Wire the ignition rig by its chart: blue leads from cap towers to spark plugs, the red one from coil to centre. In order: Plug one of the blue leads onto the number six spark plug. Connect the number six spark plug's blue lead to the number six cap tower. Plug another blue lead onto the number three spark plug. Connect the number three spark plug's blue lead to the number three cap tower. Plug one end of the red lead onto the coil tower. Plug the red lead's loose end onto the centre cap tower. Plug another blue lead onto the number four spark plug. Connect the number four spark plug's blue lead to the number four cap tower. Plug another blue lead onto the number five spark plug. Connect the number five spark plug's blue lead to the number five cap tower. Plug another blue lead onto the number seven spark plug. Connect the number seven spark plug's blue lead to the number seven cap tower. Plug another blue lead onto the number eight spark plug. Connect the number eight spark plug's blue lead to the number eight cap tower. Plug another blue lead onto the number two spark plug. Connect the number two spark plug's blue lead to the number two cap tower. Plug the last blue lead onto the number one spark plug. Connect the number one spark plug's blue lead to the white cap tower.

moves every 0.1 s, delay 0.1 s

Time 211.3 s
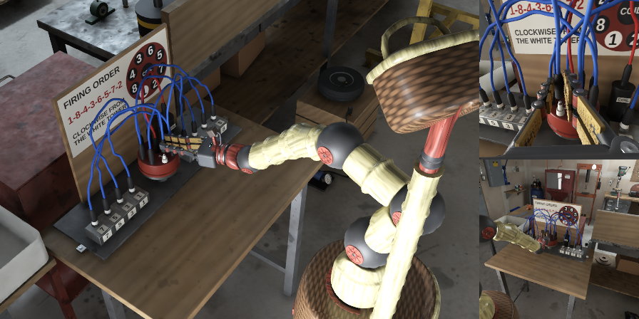C544 R437808581408512536537500593016e552729496

hold
R500504500500500499500
R499510501
R499514501501500499500
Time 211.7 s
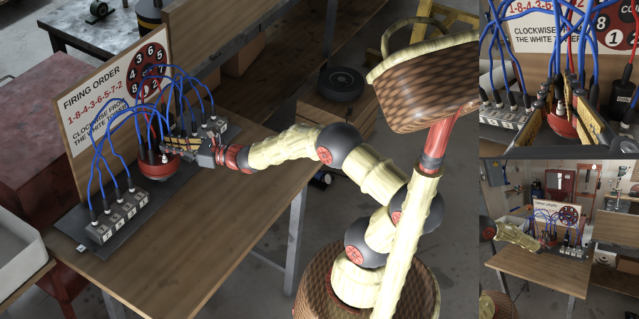C544 R436810581408513536537500593016e551730497

R500514500
R501514499500500499500
R502515498
R502519498499500497500
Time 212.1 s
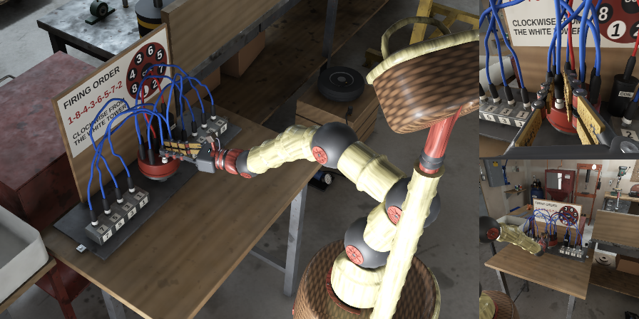C544 R436815581408512536536499593016e549732500

R503524498498500495500
R503527497497501494500
R504531497497501493500
R504532497
